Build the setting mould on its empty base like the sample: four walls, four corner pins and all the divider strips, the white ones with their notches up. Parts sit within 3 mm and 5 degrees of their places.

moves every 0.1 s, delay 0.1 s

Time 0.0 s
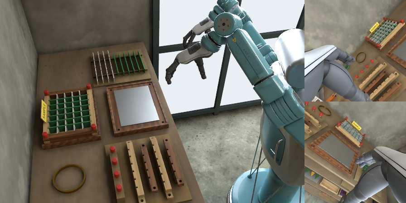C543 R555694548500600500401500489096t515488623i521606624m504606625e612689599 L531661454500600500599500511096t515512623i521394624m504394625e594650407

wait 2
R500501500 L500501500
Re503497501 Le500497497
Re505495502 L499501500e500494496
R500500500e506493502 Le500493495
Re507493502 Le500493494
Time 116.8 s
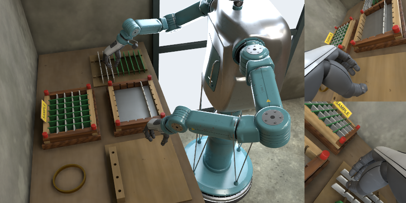C543 R448738578499600499403499476012t515533624i521560625m504560625e528706627 L507731445500600500580500440033t515477624i521429625m504429626e588664401

R465501541501501499500
R466506538
R469512535500501500500
R476519528
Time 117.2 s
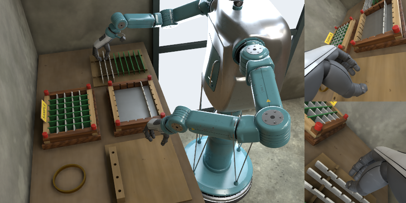C543 R434740594500600500403500477012t515533624i521560625m504560625e524700627 L507731445500600500580500440033t515477624i521429625m504429626e588664401

R485524517
R493521508
R498511502
hold
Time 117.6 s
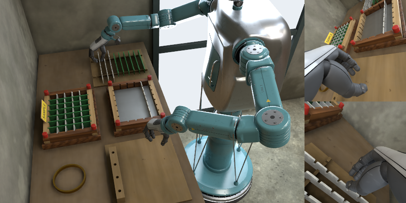C543 R429748599500600500402500478012t515533624i521560625m504560625e522700624 L507731445500600500580500440033t515477624i521429625m504429626e588664401

hold
hold
R500510500
R501520500
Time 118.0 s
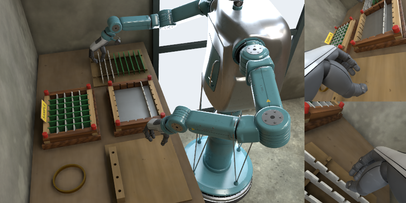C543 R430749599500600500402500478012t515533624i521560625m504560625e522701624 L507731445500600500580500440033t515477624i521429625m504429626e588664401

R501521500
R501516500
R500508500
R500503500
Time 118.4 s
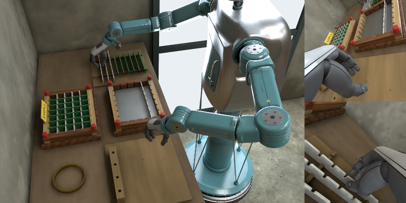C543 R430756599500600500402500478012t515533624i521560625m504560625e523703622 L507731445500600500580500440033t515477624i521429625m504429626e588664401

hold
Rt501503500i500499500m500497500
Rt501505500i500497500m500495500
Rm500495500
Rt500504500i500496500m500495500
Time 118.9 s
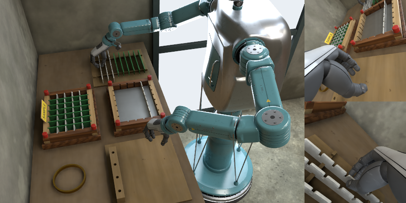C543 R430756599500600500402500478005t515537624i521558625m504556625e523703622 L507731445500600500580500440033t515477624i521429625m504429626e588664401

Rt500504500i500496500m500495500
Rt500499500i500496500m500499500
Ri500496500
Ri500496500
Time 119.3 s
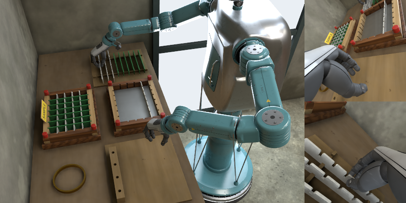C543 R430756599500600500402500478002t515537625i522555625m504554626e523703622 L507731445500600500580500440033t515477624i521429625m504429626e588664401

Rt500504499i499500500m500498499
hold
R500498500
R500489500
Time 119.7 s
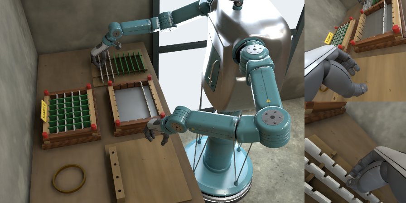C543 R430756599500600500402500478002t515538624i521554626m504554625e523703622 L507731445500600500580500440033t515477624i521429625m504429626e588664401

R500477499
R501464497
R505457492
R515462480e502494511
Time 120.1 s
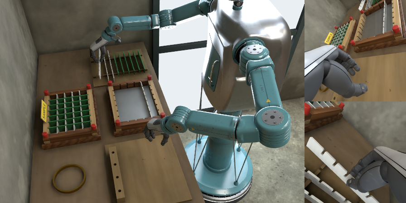C543 R431743598500600500402500478001t515538624i521555626m504554625e523700625 L507731445500600500580500440033t515477624i521429625m504429626e588664401

R524473467500499500500
R530487459501499500500
R533496456
R533500455
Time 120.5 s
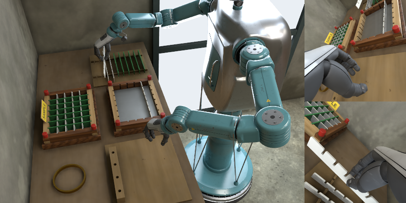C543 R443735582499600501403499477001t515538624i521555626m504554625e525703627 L507731445500600500580500440033t515477624i521429625m504429626e588664401

R533500455500499500500
R533500455
R533500454
R533500454501499500500
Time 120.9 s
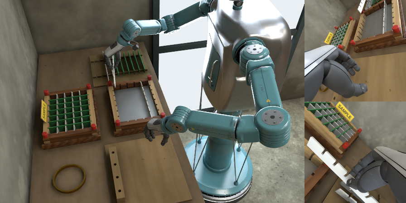C543 R457735563499600501403499476001t515538624i521555626m504554625e527708621 L507731445500600500580500440033t515477624i521429625m504429626e588664401

R533500455
R533500455
R533500455500499500500
R533500455e499506471
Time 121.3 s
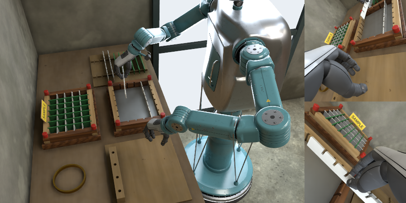C543 R469735546498600502403499475001t515538624i521555626m504554625e527712612 L507731445500600500580500440033t515477624i521429625m504429626e588664401

R532501456
R529502460500499500500
R525505465
R518511476
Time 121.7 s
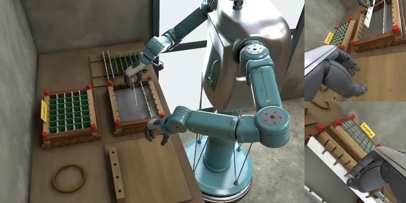C543 R482736528498600502403498474001t515538624i521555626m504554625e528715600 L507731445500600500580500440033t515477624i521429625m504429626e588664401

R510516486
R504512494
R501505499
hold
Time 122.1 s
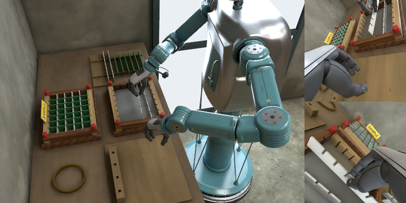C543 R486741523498600502403499474001t515538624i521555626m504554625e530717595 L507731445500600500580500440033t515477624i521429625m504429626e588664401

hold
hold
R500501500500498502500
R501502500499496504500
R501503501499495505500
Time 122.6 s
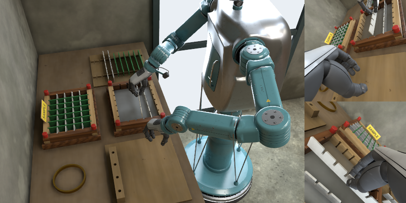C543 R486741523495600502404496471001t515538624i521555626m504554625e531718596 L507731445500600500580500440033t515477624i521429625m504429626e588664401

R501503502498496505500
R500505501499497503500
R500507500
R500505498
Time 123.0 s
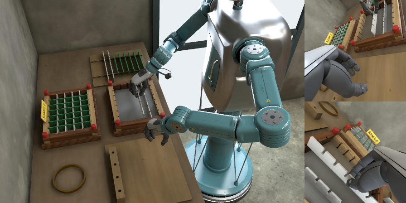C543 R486743523491600500406491467001t515538624i521555626m504554625e532719599 L507731445500600500580500440033t515477624i521429625m504429626e588664401

R501503498
R501503498499500500500
R500506500498500499500
R499509502498500499500
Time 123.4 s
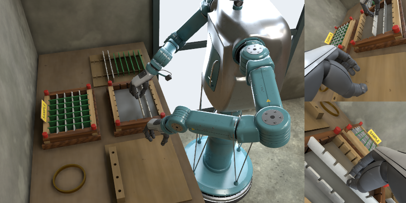C543 R486745523491600499406491467001t515538624i521555626m504554625e533719599 L507731445500600500580500440033t515477624i521429625m504429626e588664401

R500512502498500500500
R500512501
R500512501
R500509500
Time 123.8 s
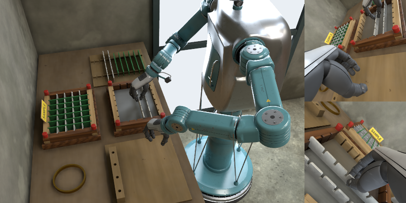C543 R486750523491600497406491467001t515538624i521555626m504554625e535721601 L507731445500600500580500440033t515477624i521429625m504429626e588664401

R500507500
hold
hold
hold
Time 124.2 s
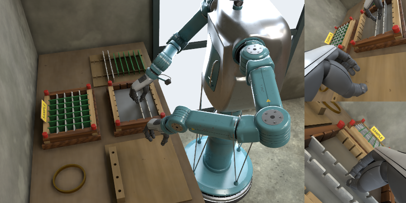C543 R486752523491600497406491467001t515538624i521555626m504554625e536722601 L507731445500600500580500440033t515477624i521429625m504429626e588664401

Rt500501500
Rt499500500i500499500m500499500
Rt500499500i500501500m500501500
Rt500498500i500502500m500502500
Rt500498500i500503500m500503500
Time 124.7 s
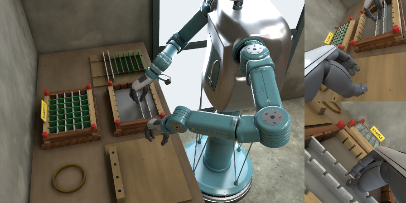C543 R486752523491600497406491467003t515537625i521556626m504554625e536722601 L507731445500600500580500440033t515477624i521429625m504429626e588664401

Rt500497500i500504500m500504500
Rt500497500i500504500m500505500
Rm500504500
hold
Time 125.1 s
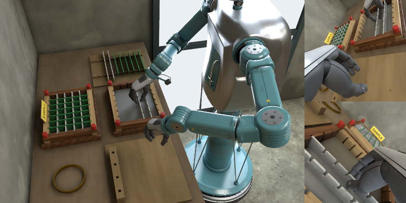C543 R486752523491600497406491467010t515534625i521559626m504558625e536722601 L507731445500600500580500440033t515477624i521429625m504429626e588664401

hold
R500494500e495496501
R500484500
R496474505
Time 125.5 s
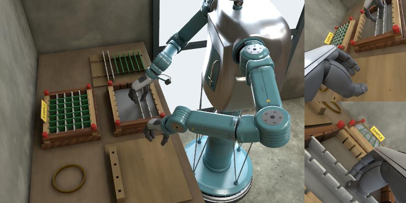C543 R486750523491600497406490467012t515533625i521561626m504560625e534720601 L507731445500600500580500440033t515477624i521429625m504429626e588664401

R492469513
R484472525500501499500
R478484535
R474493541501502499500
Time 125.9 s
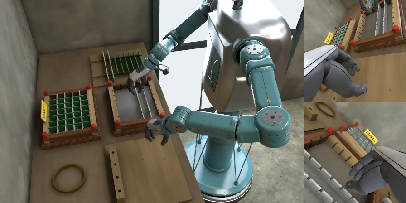C543 R482739530492600497406491468013t515533625i521561626m504560625e531717607 L507731445500600500580500440033t515477624i521429625m504429626e588664401

R472498543501502498500
R472500543501502498500e498488530
R472501544501502498500e499487530
R472500544500502498500
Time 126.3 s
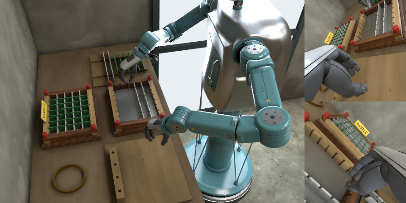C543 R471738546494600498405493470013t515533625i521561626m504560625e530713617 L507731445500600500580500440033t515477624i521429625m504429626e588664401

R472499544500502499500
R473500543501502499500
R472500543501502498500
R472500543501502498500
